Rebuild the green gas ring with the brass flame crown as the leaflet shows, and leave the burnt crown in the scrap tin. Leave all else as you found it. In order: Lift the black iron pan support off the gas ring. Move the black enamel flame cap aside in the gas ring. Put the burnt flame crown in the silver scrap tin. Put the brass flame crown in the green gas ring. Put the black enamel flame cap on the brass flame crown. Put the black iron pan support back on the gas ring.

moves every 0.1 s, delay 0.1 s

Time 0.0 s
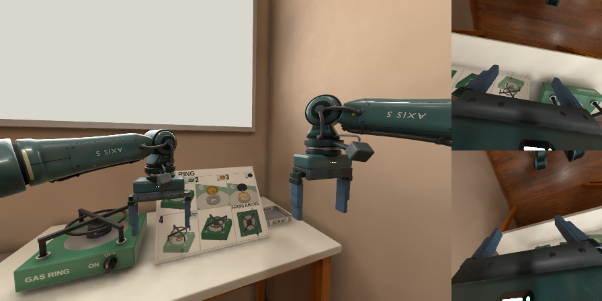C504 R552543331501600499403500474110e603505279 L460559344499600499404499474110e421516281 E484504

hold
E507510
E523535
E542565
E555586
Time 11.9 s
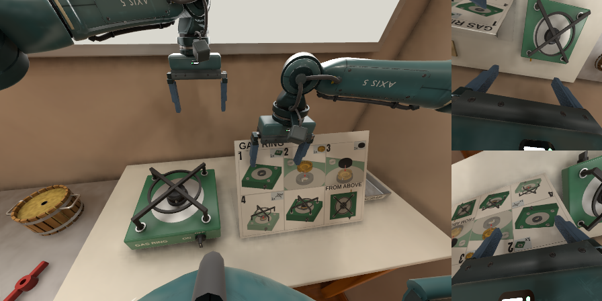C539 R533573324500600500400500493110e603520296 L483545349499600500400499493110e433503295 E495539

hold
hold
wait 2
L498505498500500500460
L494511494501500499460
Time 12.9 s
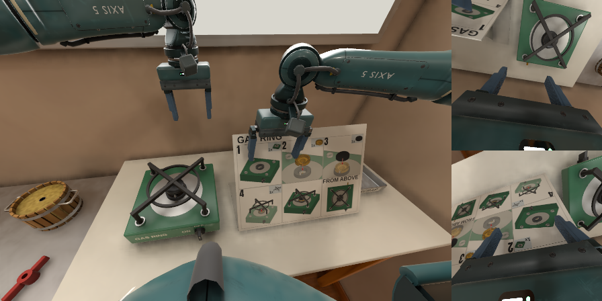C540 R533573325500600500400500492110e602519297 L477555343500600500400500490074e423504293 E495540

L477540476500498500500e467509490
L477540476500498500500e470509490
L478540476499498500500e472511490
L478540477499498500500e474513491
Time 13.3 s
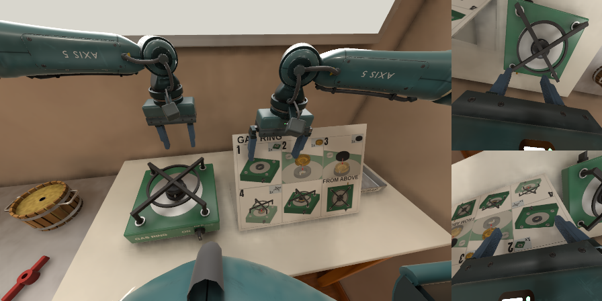C540 R533573325500600500400500492110e602520297 L467572333500600501401500488060e408508289 E495540

L480538479e477513491
L483534482500499500500
L489526488
L495517495
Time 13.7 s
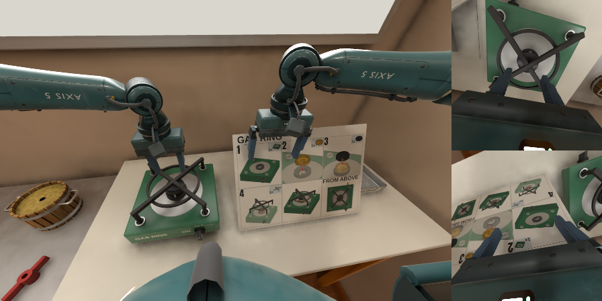C540 R533573325500600500400500492110e602520297 L459587325500600500401500486060e398513286 E495540

L499508499
hold
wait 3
L501507502
L503513503
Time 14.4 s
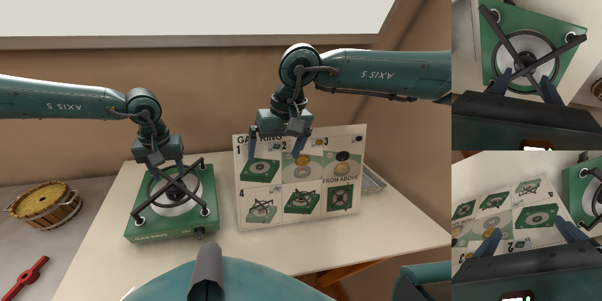C540 R533573325500600500400500492110e602519297 L459590324500600500401500485060e397515286 E495540

L502516502
L501514500
L500512499
L500510500
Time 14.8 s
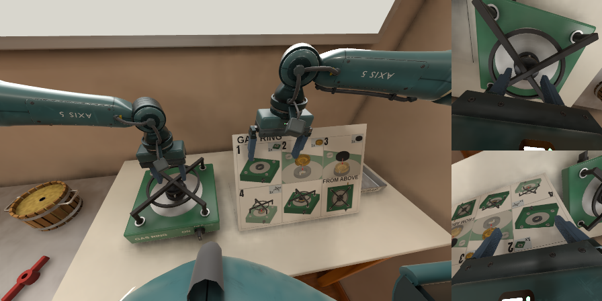C540 R533573325500600500400500492110e602519297 L459596325500600500401500485060e398518288 E495540

L500508500
L500505500
L500502500
L500501500
